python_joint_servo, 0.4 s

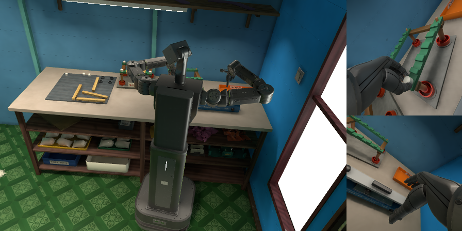R joints 137 79 -121 128 78 -73 50, 451 -302 275, 0 0 -100, 100 0 0, 81, tips 13 -10 103, 18 89 104, 3 90 105, -11 90 102, -24 88 86. L joints 82 38 -82 93 57 -67 48, 618 131 163, 0 0 -100, -98 18 0, 14, tips 13 -25 104, 18 -53 105, 3 -51 105, -10 -47 102, -23 -49 92. Torso joints 698. Base. Camera -1286 -170 1184, 80 11 -59, 20 -98 8
right.servo_j([2.391, 1.384, -2.104, 2.235, 1.366, -1.268, 0.876])
right.gripper.move(0.081)
right.move_thumb(0.013, -0.010, 0.103)
right.move_index(0.018, 0.089, 0.104)
right.move_middle(0.003, 0.090, 0.105)
right.move_ring(-0.011, 0.090, 0.102)
right.move_little(-0.024, 0.088, 0.086)
left.servo_j([1.438, 0.670, -1.436, 1.617, 1.002, -1.167, 0.835])
left.gripper.move(0.014)
left.move_thumb(0.013, -0.025, 0.104)
left.move_index(0.018, -0.053, 0.105)
left.move_middle(0.003, -0.051, 0.105)
left.move_ring(-0.010, -0.047, 0.102)
left.move_little(-0.023, -0.049, 0.092)
torso.move(0.698)
base.move(0.000, 0.000, 0.000)

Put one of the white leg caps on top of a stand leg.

right.servo_j([2.390, 1.383, -2.105, 2.234, 1.366, -1.267, 0.876])
left.servo_j([1.436, 0.670, -1.437, 1.614, 1.001, -1.164, 0.835])
left.move_thumb(0.013, -0.024, 0.104)
left.move_index(0.018, -0.054, 0.105)
left.move_middle(0.003, -0.052, 0.105)
left.move_ring(-0.010, -0.048, 0.102)
left.move_little(-0.023, -0.050, 0.092)
